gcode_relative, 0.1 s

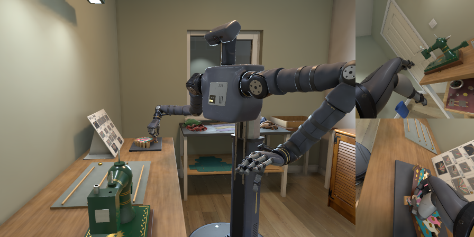R 126 -655 57, -4 -1 -100, 87 49 -4, 4, tips 17 32 107, 19 59 108, 7 44 68, -10 42 60, -21 41 54. L 337 379 152, 72 0 -70, -70 0 -72, 96, tips 15 12 123, 21 -106 124, 4 -106 125, -13 -107 122, -28 -104 102. Base. Camera 900 829 459, -54 -83 -16, -83 55 -1

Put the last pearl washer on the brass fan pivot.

T1 G91 G1 X0.0 Y0.0 Z-1.9 A0.0 B0.0 C0.0 S1.1
